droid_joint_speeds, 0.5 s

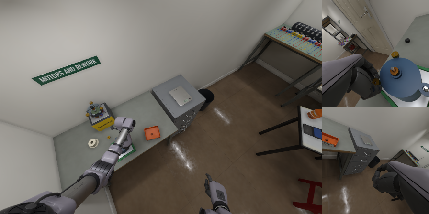R joints -44 -8 134 -2 -53 -7, 231 -251 246, 0 -1 -100, 100 0 0, 0, tips 32 78 94, 26 110 121, 5 41 64, -11 37 59, -27 36 54. L joints 11 9 65 23 -111 -157, 318 333 104, 0 0 -100, 90 44 0, 16, tips 15 -31 124, 22 -61 125, 5 -63 125, -12 -43 56, -28 -40 51. Torso joints 702. Base. Camera 223 21 1018, 47 16 -87, 31 -95 0

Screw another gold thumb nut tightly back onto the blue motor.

[0.00, 0.00, 0.00, 0.00, 0.00, 0.00, 1.00, 0.000, 0.000, 0.000, 0.000, 0.000, 0.000, 0.000, 0.000, 0.000, 0.000, 0.000, 0.000, 0.000, 0.000, 0.000, -0.01, 0.01, 0.02, 0.04, 0.02, 0.03, 0.99, 0.001, 0.010, 0.004, 0.002, -0.005, 0.002, 0.000, -0.006, 0.003, 0.000, 0.000, 0.000, 0.000, 0.000, 0.000, 0.000, 0.000, 0.000, 0.000]
